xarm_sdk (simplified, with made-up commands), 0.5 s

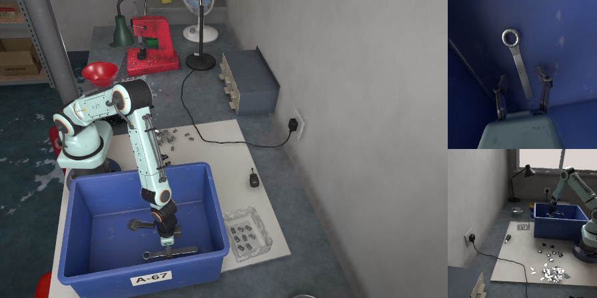R 263 -242 24, 0 0 -100, -17 98 0, 53. Camera 354 -654 858, 6 70 -71, 100 -2 7
arm.set_servo_cartesian([263.3, -242.1, 24.4, -179.8, -0.2, -170.1])
arm.set_gripper_position(487)

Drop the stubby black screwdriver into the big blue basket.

arm.set_servo_cartesian([265.8, -238.4, 67.4, -179.9, -0.2, -168.5])
arm.set_gripper_position(488)
